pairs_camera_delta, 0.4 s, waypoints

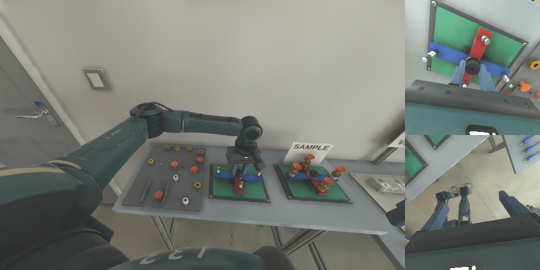R 380 153 205, 0 79 61, 91 25 -33, 110. L 144 146 537, 0 80 60, -100 3 -4, 29. Base. Camera 505, 0 -80 -61

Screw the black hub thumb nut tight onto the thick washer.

R: position x=+0 y=+0 z=+0 | L: position x=+0 y=+0 z=+0 rotation rx=+0.1 ry=+44.1 rz=+33.6 grip=-29 | base forward=+0 left=+0 turn_left=+0.0
